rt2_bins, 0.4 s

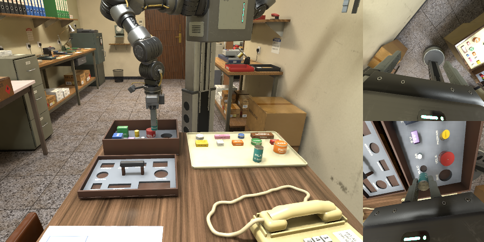R 273 -586 129, 0 0 -100, -83 56 0, 25. L 539 377 567, 0 0 -100, 0 -100 0, 110. Base. Camera 1045 -1031 489, -74 56 -37, 60 80 0

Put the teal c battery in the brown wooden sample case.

0 128 128 114 128 128 128 216 128 128 128 128 128 128 0 128 128 128
